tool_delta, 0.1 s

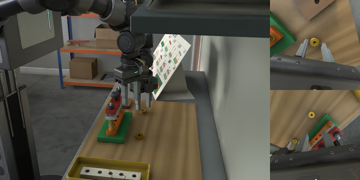R -13 431 905, -1 100 0, -73 0 -68, 42. L 38 544 1077, 0 100 0, 83 0 56, 42. Base. Camera 588, 0 40 92, 100 -1 0

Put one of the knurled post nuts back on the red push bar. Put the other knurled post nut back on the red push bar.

R527495537500501458500 L500500500 B500500500
